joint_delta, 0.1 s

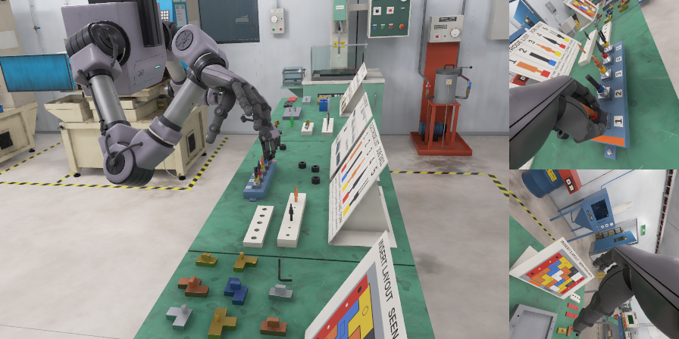R joints 25 32 122 -7 -104 -2, 483 -506 443, 2 -58 -82, 95 -23 19, 96, tips 15 -12 123, 26 105 124, 5 106 125, -16 106 122, -40 102 103. L joints -13 44 102 73 -64 -58, 371 395 66, 0 1 -100, -52 85 1, 28, tips 15 -27 124, 23 -70 126, 5 -70 125, -11 -40 62, -27 -38 57. Torso joints 613. Base. Camera 670 -1210 666, -20 90 -38, 98 19 -6

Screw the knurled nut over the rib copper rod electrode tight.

R500501500501500501500 L421480569321637805501t500500499i500499500m500499500r500500501l500500500 B500500500
